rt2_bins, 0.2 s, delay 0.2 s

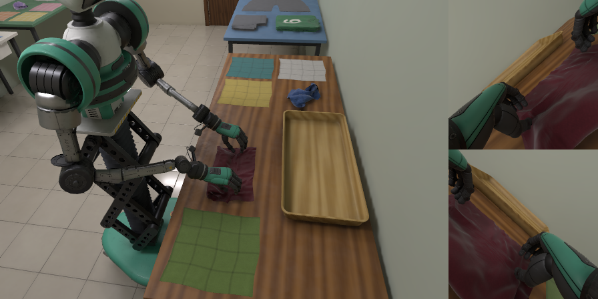R 452 -100 810, 33 6 -94, 93 17 34, 26, tips 15 27 124, 21 67 125, 4 68 125, -13 68 122, -28 70 109. L 451 121 807, 32 -5 -95, -93 16 -32, 25, tips 15 -27 124, 21 -67 125, 4 -67 125, -13 -67 122, -27 -69 109. Base. Camera 575 -858 1680, -14 74 -66, 99 15 -3

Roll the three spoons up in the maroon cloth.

0 133 129 134 127 130 128 168 128 126 128 128 129 128 128 129 128 128 129 128 128 129 128 131 128 134 128 126 128 169 128 128 128 128 127 128 128 127 128 128 126 128 128 127 128 128 128 128
